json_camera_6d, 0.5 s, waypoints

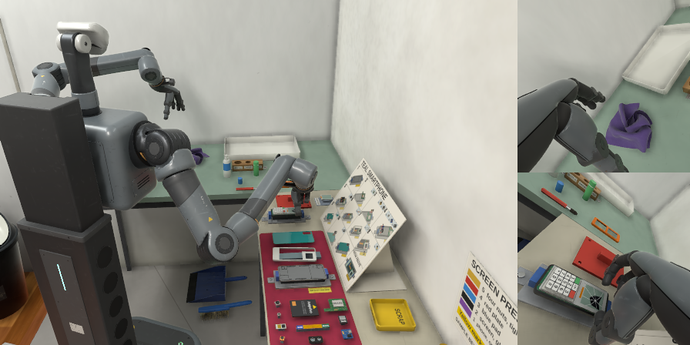R 135 127 1422, 1 89 45, 11 -44 89, 24, tips 17 18 108, 26 74 109, 6 44 73, -13 40 65. L -348 -247 1669, 2 89 45, -33 43 -84, 96, tips 17 13 122, 29 -106 123, 6 -107 125, -18 -107 121. Base. Camera 792, -2 -89 -45
{"right": {"position": [0.135, 0.127, 1.422], "rotation": [-0.994, -0.037, 0.104, 0.110, -0.445, 0.889], "gripper": 0.024, "thumb": [0.017, 0.018, 0.108], "index": [0.026, 0.074, 0.109], "middle": [0.006, 0.044, 0.073], "ring": [-0.013, 0.040, 0.065]}, "left": {"position": [-0.348, -0.247, 1.669], "rotation": [0.944, 0.134, -0.300, -0.329, 0.429, -0.842], "gripper": 0.096, "thumb": [0.017, 0.013, 0.122], "index": [0.029, -0.106, 0.123], "middle": [0.006, -0.107, 0.125], "ring": [-0.018, -0.107, 0.121]}, "base": [0.000, 0.000, 0.000]}

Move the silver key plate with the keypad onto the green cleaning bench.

{"right": {"position": [0.135, 0.133, 1.425], "rotation": [-0.993, -0.042, 0.112, 0.119, -0.444, 0.888], "gripper": 0.018, "thumb": [0.017, 0.019, 0.108], "index": [0.025, 0.065, 0.109], "middle": [0.006, 0.044, 0.075], "ring": [-0.013, 0.041, 0.066]}, "left": {"position": [-0.348, -0.247, 1.669], "rotation": [0.944, 0.134, -0.300, -0.329, 0.429, -0.842], "gripper": 0.096, "thumb": [0.017, 0.013, 0.122], "index": [0.029, -0.106, 0.123], "middle": [0.006, -0.107, 0.125], "ring": [-0.018, -0.107, 0.121]}, "base": [0.000, 0.000, 0.000]}
